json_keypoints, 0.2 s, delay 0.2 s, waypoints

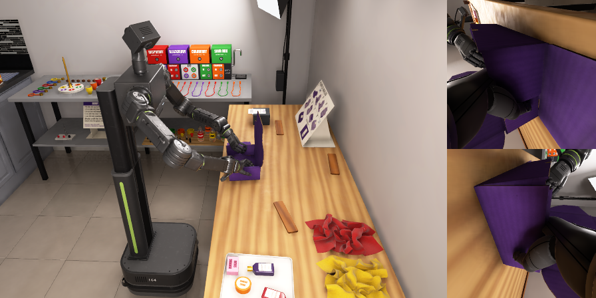R 572 -116 40, 71 11 -70, -10 99 6, 3, tips 14 36 102, 18 51 103, 4 52 105, -10 53 102, -24 54 92. L 534 120 35, 78 13 -61, -5 99 14, 0, tips 14 -34 104, 19 -45 105, 3 -44 105, -11 -42 102, -23 -40 91. Base. Camera 567 -1558 1037, -7 86 -51, 100 7 -3
{"right": {"points": [487.0, -129.6, 123.3, 573.2, -127.5, 39.1, 571.0, -104.5, 40.5], "thumb": [13.6, 35.6, 101.9], "index": [18.2, 51.1, 103.3], "middle": [4.1, 51.7, 105.3], "ring": [-10.4, 53.2, 101.7], "little": [-23.6, 54.3, 91.9]}, "left": {"points": [440.5, 104.5, 108.7, 533.4, 129.9, 36.4, 534.4, 110.1, 33.6], "thumb": [14.1, -34.3, 104.2], "index": [19.1, -44.9, 105.2], "middle": [3.4, -43.6, 105.2], "ring": [-10.6, -42.1, 101.7], "little": [-23.2, -39.9, 91.2]}, "base": [0.0, 0.0, 0.000]}

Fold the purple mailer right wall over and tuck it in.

{"right": {"points": [487.4, -130.5, 110.3, 574.2, -125.0, 27.0, 572.0, -105.2, 28.4], "thumb": [14.4, 48.2, 97.1], "index": [17.3, 53.1, 103.7], "middle": [4.0, 45.0, 102.7], "ring": [-10.6, 50.0, 100.6], "little": [-23.0, 52.3, 91.8]}, "left": {"points": [440.7, 105.8, 104.2, 534.3, 131.0, 32.8, 535.3, 111.2, 30.0], "thumb": [16.8, -57.4, 93.2], "index": [16.7, -32.7, 99.9], "middle": [4.2, -37.8, 102.7], "ring": [-10.3, -40.8, 100.2], "little": [-22.9, -39.7, 91.1]}}
